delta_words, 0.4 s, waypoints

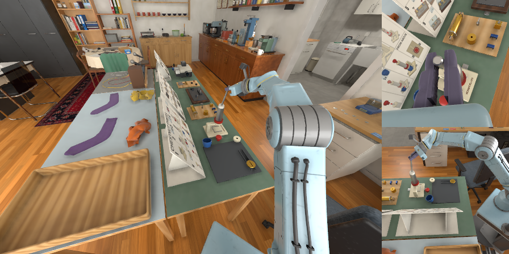R 203 301 646, -62 42 67, 73 1 68, 9. Base. Camera 1425, 0 67 74, 100 0 0

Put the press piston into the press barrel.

R left 7 down 3 away 9 tipnear 5 tipright 4 close 9 B500500500
